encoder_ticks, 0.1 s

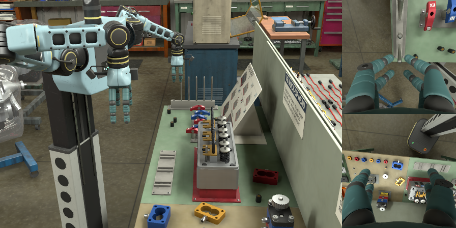R joints 1 112 17 132 -63 88 109, 329 -289 399, 0 0 -100, -44 90 0, 112, tips 19 -66 131, 19 66 131, -19 66 131, -19 -66 131. L joints 81 132 -110 91 -84 63 -113, 88 666 172, 0 0 -100, 34 -94 0, 20, tips 19 18 131, 19 -18 131, -19 -18 131, -19 18 131. Torso joints 842. Base. Camera 896 -1171 831, -39 83 -40, 91 41 -2
2054,3317,2240,3556,1336,3045,3286,112,19,-66,131,19,66,131,-19,66,131,-19,-66,131,2965,3546,798,3086,1095,2766,763,20,19,18,131,19,-18,131,-19,-18,131,-19,18,131,842,0,0,2048

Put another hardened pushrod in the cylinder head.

2054,3317,2241,3555,1336,3045,3286,112,19,-66,131,19,66,131,-19,66,131,-19,-66,131,2965,3546,798,3086,1095,2766,763,10,19,13,131,19,-12,131,-19,-13,131,-19,14,131,842,0,0,2048
